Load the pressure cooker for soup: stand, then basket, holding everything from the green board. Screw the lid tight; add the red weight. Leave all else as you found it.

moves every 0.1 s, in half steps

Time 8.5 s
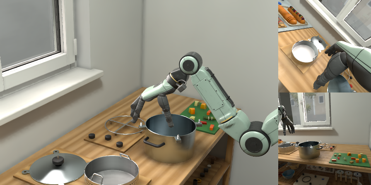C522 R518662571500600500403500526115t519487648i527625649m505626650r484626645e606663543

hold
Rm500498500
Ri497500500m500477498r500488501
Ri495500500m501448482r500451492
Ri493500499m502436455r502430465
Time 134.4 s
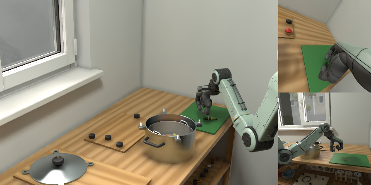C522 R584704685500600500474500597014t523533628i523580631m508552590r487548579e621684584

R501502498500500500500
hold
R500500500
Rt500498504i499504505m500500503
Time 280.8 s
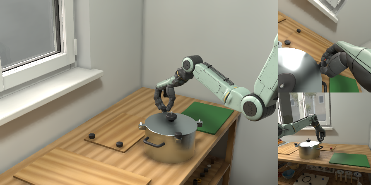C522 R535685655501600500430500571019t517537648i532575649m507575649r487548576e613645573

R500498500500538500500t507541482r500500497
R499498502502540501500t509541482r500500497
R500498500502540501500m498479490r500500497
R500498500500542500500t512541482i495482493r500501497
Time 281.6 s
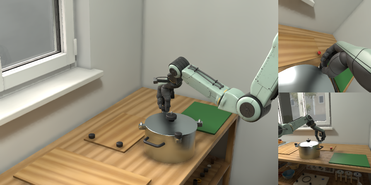C522 R535685655500600500484500599018t510538647i531573649m508576650r487550569e609644571

R502498501500542500500t520541482r500501498
R502496501500544500500t521541482r500502499
R501496498500544500500
R501498498498542499500t523541481m498477488
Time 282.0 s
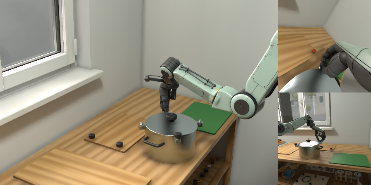C522 R535685656499600500515500599017t508538647i531572649m509577650r487552567e603642572

R499498497498540499500
R499496497501526498500t526541481
hold
R498496499
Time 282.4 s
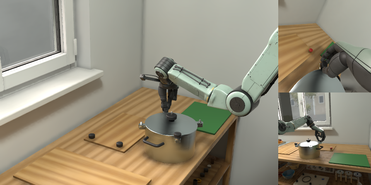C522 R535685656500600501528499596017t508539647i531572649m506576650r487552567e599641574

R498496499498504499500t528541481i496482493
hold
hold
Rt518532489i497486495m500482492
R496494498t508511498i499495499m500494498
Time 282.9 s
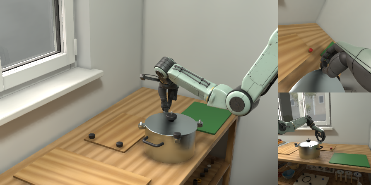C522 R535685656500600500529500596017t508539647i532572649m506577650r487552567e599640574

Rt500499500i500501500m500499500
Rm500500499
Rt502499500i499501500m500500499
Rt502500500i500501500
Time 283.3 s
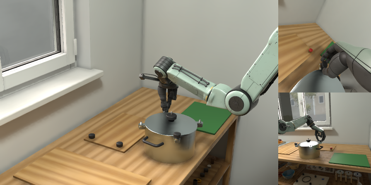C522 R535684656500600500530500595022t507536647i532574649m506580651r487552567e598640574

R501496498t502498500i500503500m500501499
R501492498t505492501i500508500m500504499r500499503
R501474498t508489501i500513500m501508498r500499506
R496454496500498500500t508490501i499511500m502509499r500499506
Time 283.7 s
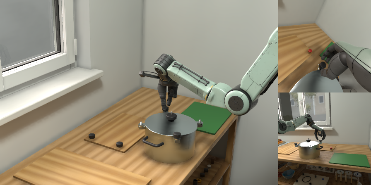C522 R535680655500600500530500595039t514528648i532585649m507586649r487551572e598640575

R478448486500494500500t506495501i499506501m501505500r500499507
R458454472500490500500t504498501i499501501m501500501r500499506
R431470454500484500500r500498505
R409490440500478500500i500499500
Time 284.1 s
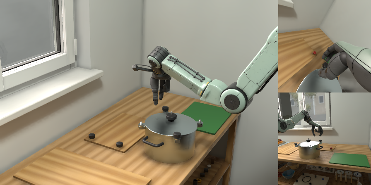C522 R523672647500600500520500598045t519524649i531588650m508588650r487549579e593638574

R399508433500474500500
R399520433500474500500
R406534437498474499500
R414546443499472502500
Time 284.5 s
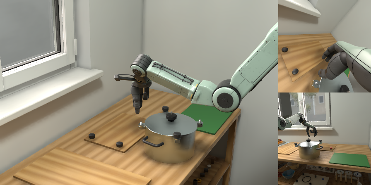C522 R502677633501600500500500600044t519524649i531587650m508588650r487548579e584635570

R426566451499474502500
R439582460499476502500
R460592473498480504500
R475594483498482504500
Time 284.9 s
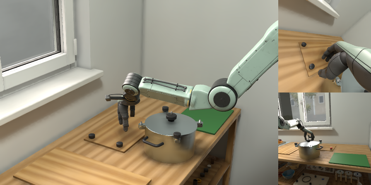C522 R490695625501600500483500599044t519524649i531587650m508588650r487548579e580633568

R488576492501488503500
R496552498501494503500
R502526501
hold
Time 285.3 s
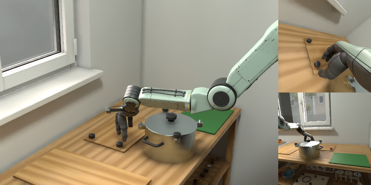C522 R489705624501600500479500598044t519524649i531587650m508588650r487548579e579632568

hold
hold
R489522508t501504500i500496500m500496500
R478544513t501506500i500494500m500494500
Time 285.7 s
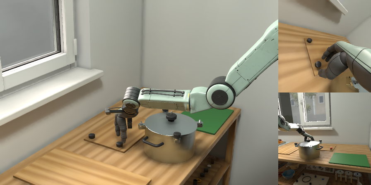C522 R487708626500600500479500598041t519526649i531585650m508586650r487548579e578631568

R481550511i500494500
R491544504t500505500i500494500m500494500
R499528502t500504500i500494500m500494500
R500510500t500504500i500494500m500494500
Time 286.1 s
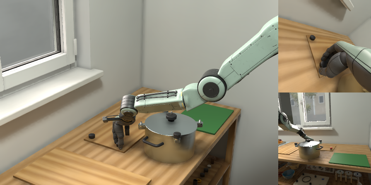C522 R485716627500600500479500598027t520532649i531578650m508578650r487548579e571625571

Rt500505500i500494500m500494500
R500500500t500501500i500498500m500494500
Rt500502499i500498499m500499499
Rt500506498i499496498m500498498r500500499
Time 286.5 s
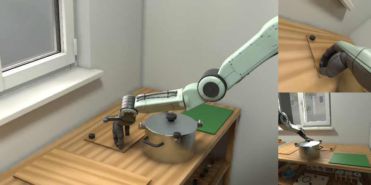C522 R485716627500600500479500598024t520532649i531575650m508575650r487548579e571625571

Rt501511497i499495498m500498498r500500497
Rt501509498i499496499r500500496
hold
Rm500497499r500500497
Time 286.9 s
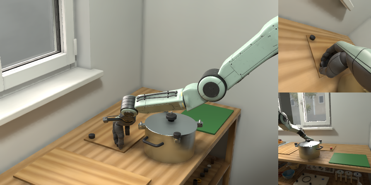C522 R485716627500600500479500598022t520534648i531575650m508575650r487548575e571625571

R500496500500498500500i499495499r500500497
R500480500500492500500m500496499r500500497
R500462500500484500500t501508499r500501497
R503452499500472500500r500501497
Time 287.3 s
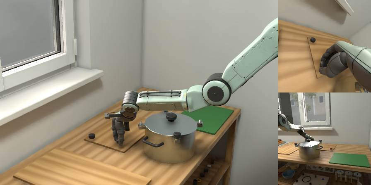C522 R485711627500600500470500595022t520534649i531575650m508575650r487549571e575629570

R500446500500460500500t501510498r500501497
R500446500500452500500t501511497i499494498m499496498r500501497
R502450501500450500500
R502456501498450499500r500502498
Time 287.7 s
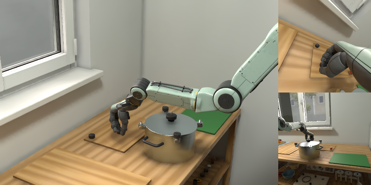C522 R485699626500600501438500578021t520535648i531575650m508575649r487550568e585635570

R502458501497450501500
R502458501499448502500
R503458499500448500500
R503460499500446500500
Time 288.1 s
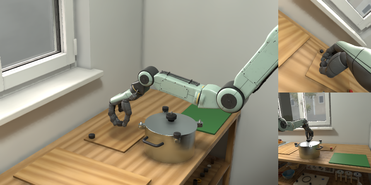C522 R486690626500600501412500548021t520535648i531575650m508575649r487552567e589637573

R503460499498444499500
R504458500498442499500
R506456501498438499500
R510456498498438499500
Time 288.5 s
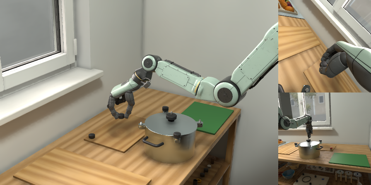C522 R487680626500600501400500504021t520535648i531575650m508575649r487552567e588634579

R512456499498438499500
R515458497498436499500
R521460495498436499500
R530468493499436497500t500509498
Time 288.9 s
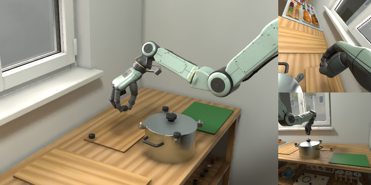C522 R491671625499600501410499457021t520535648i531575650m508575649r487552567e584628588

R541480489499436497500
R548498489497436496500
R552514486497438496500
R552526486499440497500
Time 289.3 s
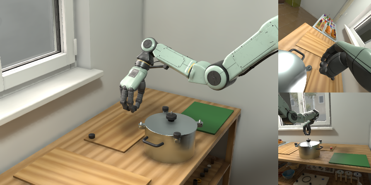C522 R501672622499600501440500420021t519534648i531575650m508575649r487552567e581623593

R552536486499442497500
R539538490499456497500
R521536495499472497500
R508524497499486497500
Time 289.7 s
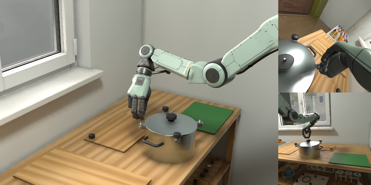C522 R508679620499600500466500406021t519534648i531575650m508575649r487552567e580622595

R503510499
hold
hold
R501500498
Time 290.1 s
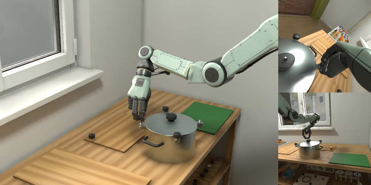C522 R508680620500600500466500406021t519534648i531575650m508575649r487552567e579621595

R501506498
R500510500
R500510500
R500508500
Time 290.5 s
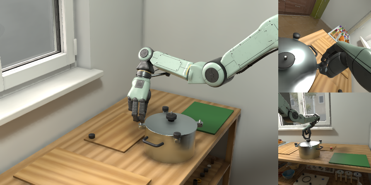C522 R508682620500600500466500406021t519534648i531575650m508575649r487552567e579621595

R502510501
R502510501
R500510500
R500508500
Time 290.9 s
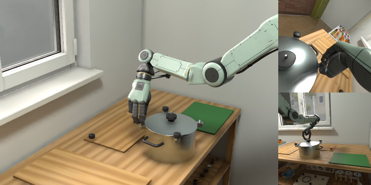C522 R508684620500600500466500406021t519534648i531575650m508575649r487552567e579621595

R500504500
hold
hold
R500500500501512498500
R500500500501526498500
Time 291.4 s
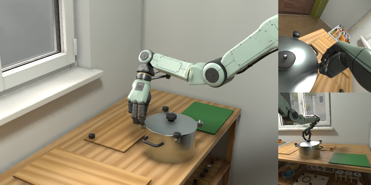C522 R508684620500600500463500407021t519534648i531574650m508575649r487552567e580622595

R500500500502548501500
R499502502502566501500
R501500503500574500500
R501500503500576500500
